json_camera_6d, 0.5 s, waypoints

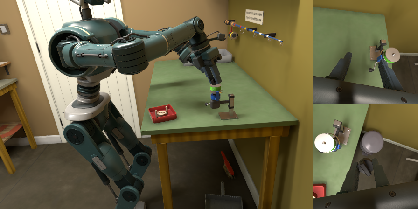R 219 -92 860, 45 84 31, 42 11 -90, 28. L 213 -167 1040, 74 66 11, -24 42 -88, 57. Base. Camera 503, -10 -91 -41
{"right": {"position": [0.219, -0.092, 0.860], "rotation": [0.787, -0.535, 0.307, 0.425, 0.109, -0.899], "gripper": 0.028}, "left": {"position": [0.213, -0.167, 1.040], "rotation": [0.626, -0.624, -0.467, -0.240, 0.416, -0.877], "gripper": 0.057}, "base": [0.000, 0.000, 0.000]}

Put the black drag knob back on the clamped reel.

{"right": {"position": [0.244, -0.120, 0.950], "rotation": [0.859, -0.309, 0.409, 0.496, 0.297, -0.816], "gripper": 0.022}, "left": {"position": [0.180, -0.215, 1.123], "rotation": [0.574, -0.589, -0.569, -0.391, 0.413, -0.823], "gripper": 0.057}, "base": [0.000, 0.000, 0.000]}
